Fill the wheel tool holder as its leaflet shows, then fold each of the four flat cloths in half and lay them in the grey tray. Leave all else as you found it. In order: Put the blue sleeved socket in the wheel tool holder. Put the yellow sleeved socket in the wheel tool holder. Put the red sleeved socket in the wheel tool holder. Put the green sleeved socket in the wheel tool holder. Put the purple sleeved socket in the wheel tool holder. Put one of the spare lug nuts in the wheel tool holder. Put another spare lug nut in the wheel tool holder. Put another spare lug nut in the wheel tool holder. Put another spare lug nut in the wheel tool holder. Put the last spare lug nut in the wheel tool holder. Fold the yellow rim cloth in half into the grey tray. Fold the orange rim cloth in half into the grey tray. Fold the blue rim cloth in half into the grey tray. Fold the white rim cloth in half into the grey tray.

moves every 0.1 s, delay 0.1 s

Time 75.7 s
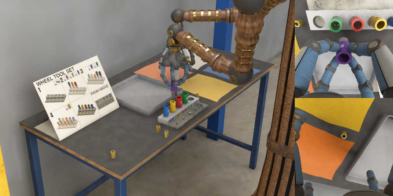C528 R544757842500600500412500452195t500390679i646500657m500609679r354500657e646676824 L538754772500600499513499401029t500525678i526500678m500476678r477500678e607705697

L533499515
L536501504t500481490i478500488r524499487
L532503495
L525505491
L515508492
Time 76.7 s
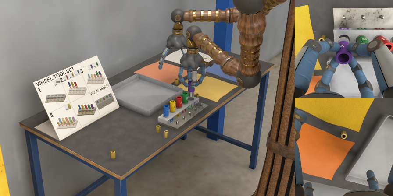C528 R544757842500600500412500452195t500390679i646500657m500609679r354500657e646676824 L560759778500600500514500401029t500525678i526500678m500476678r477500678e614707690

hold
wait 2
L500499498
hold
L500498498
hold
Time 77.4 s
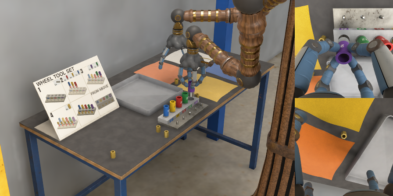C528 R544757842500600500412500452195t500390679i646500657m500609679r354500657e646676824 L560759778500600500514500401029t500525678i526500678m500476678r477500678e614707690

hold
L500499498
L500501498
L500503498
L500504499t500481489i479500489m500528483r523500487
L499505499
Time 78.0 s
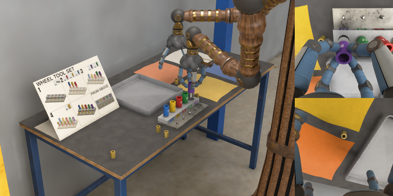C528 R544757842500600500412500452195t500390679i646500657m500609679r354500657e646676824 L559760778500600500514500401029t500525678i526500678m500476678r477500678e614708690

L499506498e502498504
L500506498
L501506499
L500506498
L500506498
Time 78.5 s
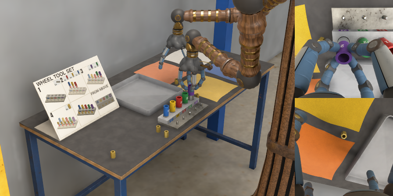C528 R544757842500600500412500452195t500390679i646500657m500609679r354500657e646676824 L559764778500600500514500401029t500525678i526500678m500476678r477500678e614708690

L500506498
L500506498
L500506498
L501504499
L501502499
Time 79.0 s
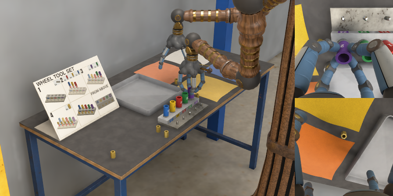C528 R544757842500600500412500452195t500390679i646500657m500609679r354500657e646676824 L559769778500600500514500401029t500525678i526500678m500476678r477500678e613708689

L500501498
L500500498
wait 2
L500499498t500490495i489500495m500515492r512500494
Lt500501500i499500500m500501500r501500500
Li501500500m500499500r499500500
Lt500501500i501500500m500499500r499500500
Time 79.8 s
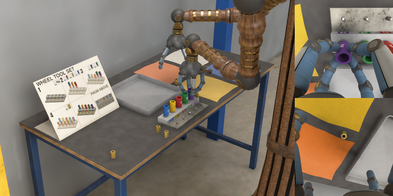C528 R544757842500600500412500452195t500390679i646500657m500609679r354500657e646676824 L559770778500600500514500401032t500526679i527500679m500475679r476500679e613708688

Lt500501499i502500499m500499499r498500499
L500500499t500502499i502500499m500498499r498500499
Lt500509500i509500500m500490500r490500500
Lt500509500m500489500r489500500
Lt500506501i506500501m500492501
L501499498i502500500
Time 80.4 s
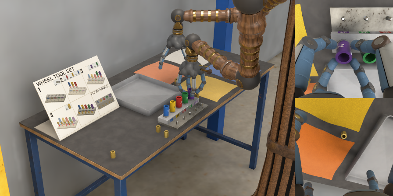C528 R544757842500600500412500452195t500390679i646500657m500609679r354500657e646676824 L559770778500600500514500401051t500536678i536500679m500465678r466500678e613708688

hold
Lr500500501
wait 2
L500496499
L500491499
L500486498
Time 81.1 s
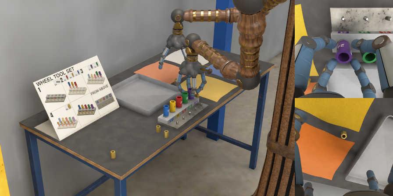C528 R544757842500600500412500452195t500390679i646500657m500609679r354500657e646676824 L559769778500600500514500401053t500537679i537500679m500463679r463500679e613708688

L500483498
L501482499
L501483499
L500486498
L500489498
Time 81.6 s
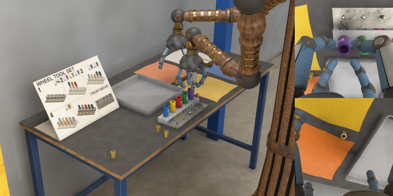C528 R544757842500600500412500452195t500390679i646500657m500609679r354500657e646676824 L559760778500600500514500401053t500537679i537500679m500463679r463500679e614708690

Le504496508
L500498499
hold
hold
Lt500501500i501500501m500499500r499500500
Lt500511503i515500504m500489503r483500504
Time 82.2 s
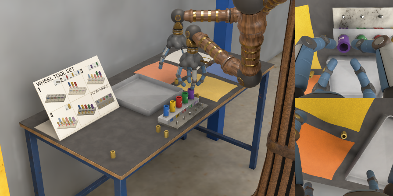C528 R544757842500600500412500452195t500390679i646500657m500609679r354500657e646676824 L559758778500600500514500401054t500537679i537500679m500463679r463500679e615707691

Lt500530506i549500506m500466506r446500505
Lt500552504i581500494m500443503r419500494
Lt500555498i583500480m500441497r415500477
Lt500540494i553500480m500459494r444500475
Lt500520495
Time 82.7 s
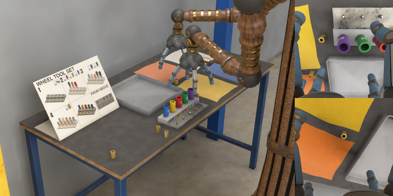C528 R544757842500600500412500452195t500390679i646500657m500609679r354500657e646676824 L559758778500600500514500401174t500596683i623500673m500402683r374500672e615707691

Lt500509497i514500490m500493497r487500490
Li512500491r494500495
Lr496500497
Rt500503500m500498500 Lt500493500m500502500r499500499
Rt500509500m500492500 L499499496t500486500m500508500
